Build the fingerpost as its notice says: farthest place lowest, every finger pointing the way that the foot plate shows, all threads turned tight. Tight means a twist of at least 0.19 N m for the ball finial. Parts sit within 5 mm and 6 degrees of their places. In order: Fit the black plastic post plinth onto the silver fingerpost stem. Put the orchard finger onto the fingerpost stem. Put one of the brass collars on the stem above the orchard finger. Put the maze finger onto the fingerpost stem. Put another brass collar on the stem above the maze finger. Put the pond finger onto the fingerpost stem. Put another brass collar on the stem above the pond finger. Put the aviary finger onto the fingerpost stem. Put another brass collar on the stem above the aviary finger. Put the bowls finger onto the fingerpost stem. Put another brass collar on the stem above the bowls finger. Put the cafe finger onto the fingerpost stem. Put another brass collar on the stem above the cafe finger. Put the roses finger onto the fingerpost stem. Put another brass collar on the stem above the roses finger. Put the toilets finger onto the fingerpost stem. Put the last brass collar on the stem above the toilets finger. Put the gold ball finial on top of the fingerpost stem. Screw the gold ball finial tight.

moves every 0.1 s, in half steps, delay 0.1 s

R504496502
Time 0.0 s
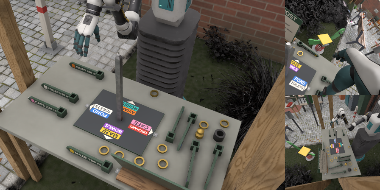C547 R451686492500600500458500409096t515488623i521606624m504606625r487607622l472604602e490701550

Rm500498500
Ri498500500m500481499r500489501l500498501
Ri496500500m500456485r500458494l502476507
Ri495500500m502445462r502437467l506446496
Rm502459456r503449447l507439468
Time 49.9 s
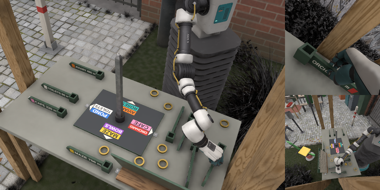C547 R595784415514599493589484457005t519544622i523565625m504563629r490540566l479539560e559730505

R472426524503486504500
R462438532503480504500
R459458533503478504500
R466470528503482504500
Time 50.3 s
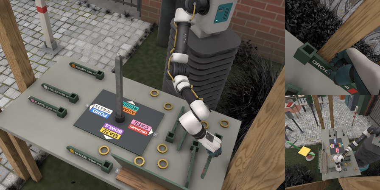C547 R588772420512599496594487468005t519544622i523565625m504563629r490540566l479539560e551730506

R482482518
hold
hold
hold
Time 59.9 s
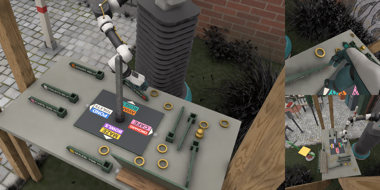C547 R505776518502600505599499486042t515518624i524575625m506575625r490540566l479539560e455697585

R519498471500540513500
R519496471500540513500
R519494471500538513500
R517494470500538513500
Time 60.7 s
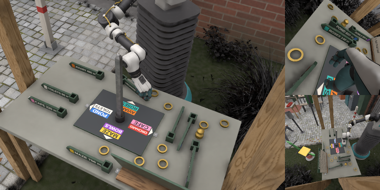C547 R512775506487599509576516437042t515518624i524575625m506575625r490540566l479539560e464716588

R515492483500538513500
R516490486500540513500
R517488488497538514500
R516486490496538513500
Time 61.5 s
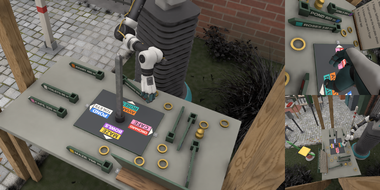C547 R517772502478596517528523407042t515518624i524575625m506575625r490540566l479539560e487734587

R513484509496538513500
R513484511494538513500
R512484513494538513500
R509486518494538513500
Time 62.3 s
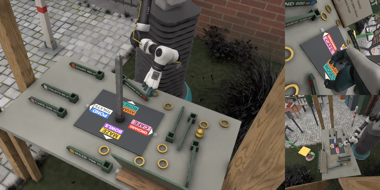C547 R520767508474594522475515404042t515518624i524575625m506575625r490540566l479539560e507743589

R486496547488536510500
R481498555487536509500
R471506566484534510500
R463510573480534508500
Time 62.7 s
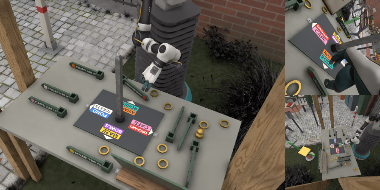C547 R517767517473594520450505413042t515518624i524575625m506575625r490540566l479539560e510746596

R454516578479530507500
R453518577477524506500
R460516563481516506500
R470512547487510504500
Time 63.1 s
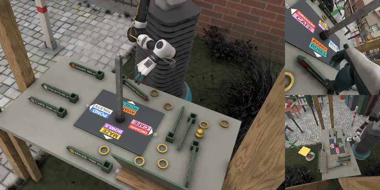C547 R507771533471595510434488426042t515518624i524575625m506575625r490540566l479539560e500750614

R483506525492506503500
hold
hold
hold
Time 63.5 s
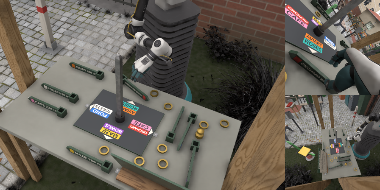C547 R505772536471595507432484428042t515518624i524575625m506575625r490540566l479539560e497750618

hold
hold
R503498499
hold
hold
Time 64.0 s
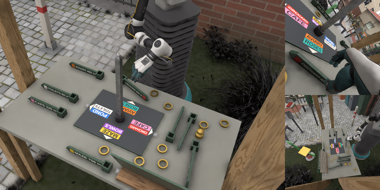C547 R505773536470595507432484428042t515518624i524575625m506575625r490540566l479539560e497750618

hold
R496514504t500503500i500499500m500499500
R489530508t501511498i499495499m500495499r500500498l500500498
R483544507500502500500t500504500i500498500m500498500r500500499l500500499
R480550508t501512498i499494500m500494499r500500498l500501498
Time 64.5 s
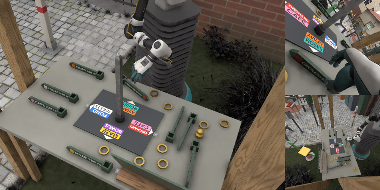C547 R503777537470595507432485428034t516524624i523573625m506573625r490540565l479539559e495749620

R483550507t500501500i500499500m500499500r500500501l500500501
R486548506t499496501i500500501m500501501
R489538504i501502500
R492530503
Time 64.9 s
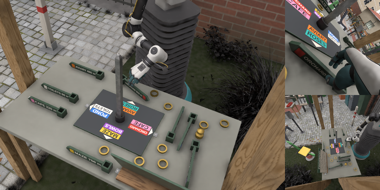C547 R499787538471595508431485429032t515525624i523571625m506572625r490540566l479539559e493749623

R496516503t500498500
hold
hold
hold
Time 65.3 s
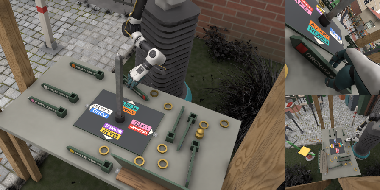C547 R498791538471595508431485429036t515521624i524572625m506573626r490540566l479539560e493749624

Rt501509500i497493501m498494500
Rt502518499i498492500m497493502
Rt503523495i498487496m498493501
Rt504524493i499487496m499492500
Rt504521493i499487495m500491498
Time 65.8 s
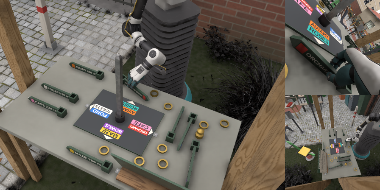C547 R498791538471595508431485429009t517540622i522563624m503564627r490540566l479539560e493749624

Rt503523491i500487495m501492499
Rt503526488m501490498
Rt503527486
Rm501489496
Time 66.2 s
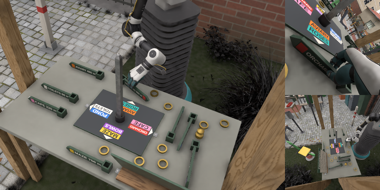C547 R499791538471595508431485429006t518542623i523563624m504563628r490540566l479539560e493749624

hold
Ri498485494
hold
hold
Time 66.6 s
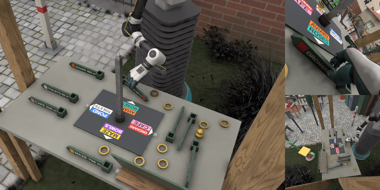C547 R499791538471595508432484429006t519543623i524564624m505563628r490540566l479539560e493749624

R503478499
R504458497
R509436487
R513426475500498500500
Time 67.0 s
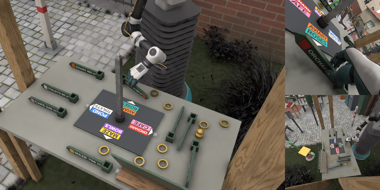C547 R499784537471595508431485429006t519543622i524564624m505563628r490540566l479539560e492748622

R519426462501496498500
R521438457503494499500
R521450459
R518464469500496500500
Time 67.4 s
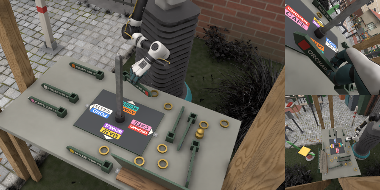C547 R503772529471596508434486427006t519543622i524564624m505563628r490540566l479539560e494748612

R511478483
hold
hold
hold
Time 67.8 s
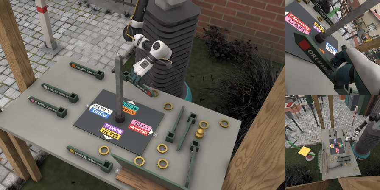C547 R504770527472596507434486426006t519543622i524564624m505563628r490540566l479539560e496747609

hold
R509482487499498502500
R515468470501496503500
R526450448502494501500
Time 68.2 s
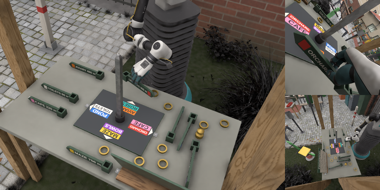C547 R505768524471595507435486425006t519543622i524564624m505563628r490540566l479539560e498747606

R531442437501494498500
R534430428501494498500
R536424424500494500500
R536420424500494500500
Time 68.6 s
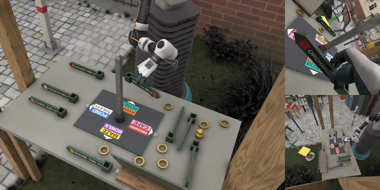C547 R511755509471596507438487422006t519543622i524564624m505563628r490540566l479539560e508744591

R534418428501494498500
R532414431
R530412435499498497500
R529410438499498497500
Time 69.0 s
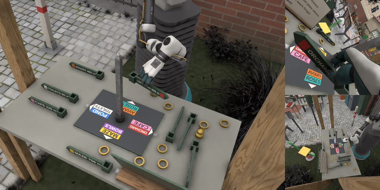C547 R518739494473596507440489420006t519543622i524564624m505563628r490540566l479539560e520734576

R525404441
R523400445499498497500
R523398449
R523396453498496499500
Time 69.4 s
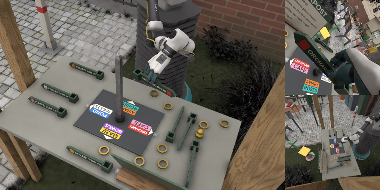C547 R522721482474596507441490420006t519543622i524564624m505563628r490540566l479539560e530720563

R521392457496492498500
R519392462496490498500
R517390466496488498500
R512388470496486500500
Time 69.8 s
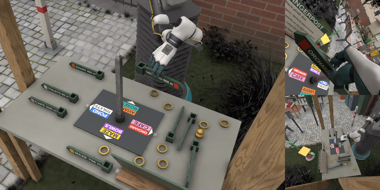C547 R526700473475597504446490416006t519543622i524564624m505563628r490540566l479539560e538703554

R507388477496482500500
R496386482496480500500
R479388489496480498500
R454398497495480497500
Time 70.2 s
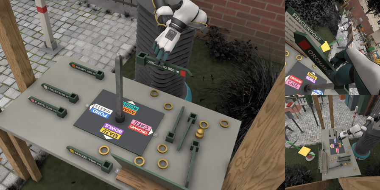C547 R526678468475597499457488410006t519543622i524564624m505563628r490540566l479539560e540687549

R432414506495482497500
R414436515496486498500
R410456520496490498500
R425482521496494498500
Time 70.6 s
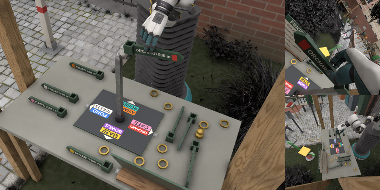C547 R512666469477597494466487407006t519543622i524564624m505563628r490540566l479539560e532681547

R446498518497496501500
R474504512
R492498507
hold
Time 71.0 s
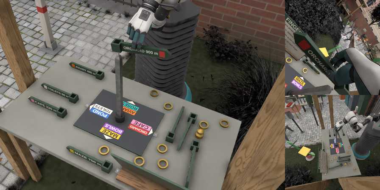C547 R502666471477597493469485406006t519543622i524564624m505563628r490540566l479539560e522684547

hold
hold
hold
hold
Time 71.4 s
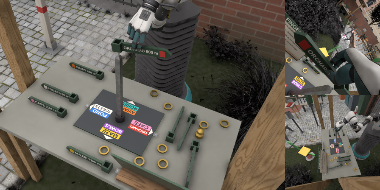C547 R502666471477597493468485406006t519543622i524564624m505563628r490540566l479539560e522684547

R499494506
R499494506
hold
hold
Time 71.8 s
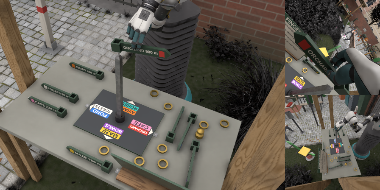C547 R502666472477597493468485406006t519543622i524564624m505563628r490540566l479539560e521684547

R502506505498504499500
R502518505498508499500
R502528505500508500500
R503526504
R503526504500502500500
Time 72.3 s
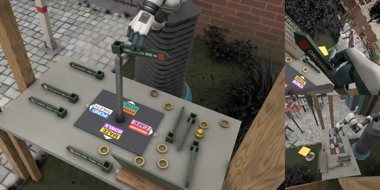C547 R502671472477597493464485408006t519543622i524564624m505563628r490540566l479539560e520689548

R500526504
R500526504
R500526504
R500524504
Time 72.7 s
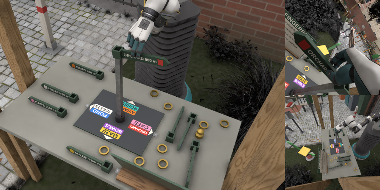C547 R502678472477597493464485408006t519543622i524564624m505563628r490540566l479539560e517695549

R502526505
R502528505498500499500
R500528504499500497500
R500526504499500497500
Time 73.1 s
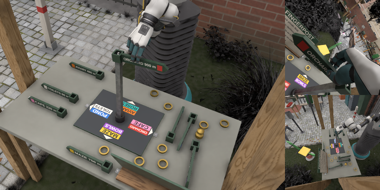C547 R502684472478597493464485408006t519543622i524564624m505563628r490540566l479539560e514700551

R497526505499500497500
R497528505
R497526505499500497500
R497514505
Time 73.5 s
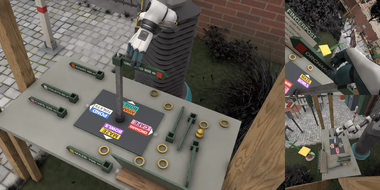C547 R502691472479598492464485408006t519543622i524564624m505563628r490540566l479539560e511704553

hold
hold
R499494506
hold
